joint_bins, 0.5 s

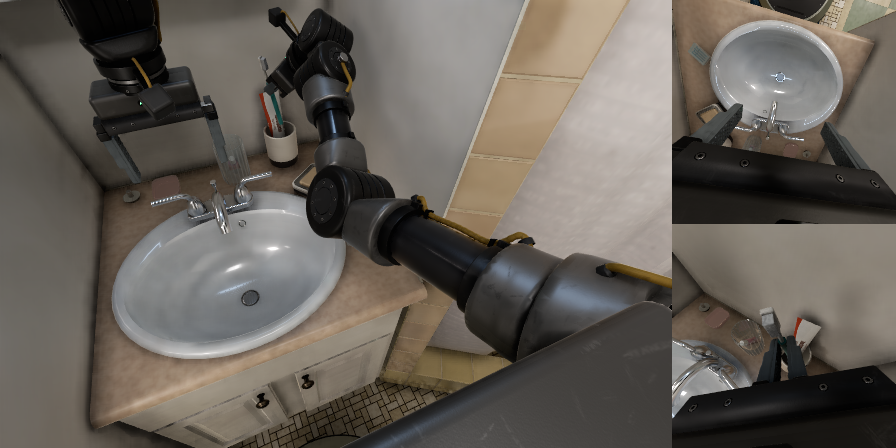R joints 64 -16 27 61 8 -79 115, 832 -162 250, 66 38 -64, 63 -75 21, 10. L joints 119 1 -105 75 -84 32 162, 552 41 311, 0 0 -100, 0 100 0, 110. Torso joints 725. Head -22 50. Camera 122 -29 617, 60 -24 -77, -37 -93 0

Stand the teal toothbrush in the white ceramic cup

135 128 146 114 128 140 132 0 128 128 128 128 128 128 128 255 128 128 128
